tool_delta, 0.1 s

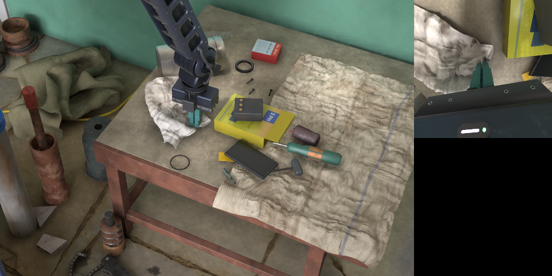R -27 1217 1175, -1 100 0, 92 0 -39, 2. Camera 1246, 0 74 68, 100 0 0

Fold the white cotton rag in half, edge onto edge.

R506505504500501499499
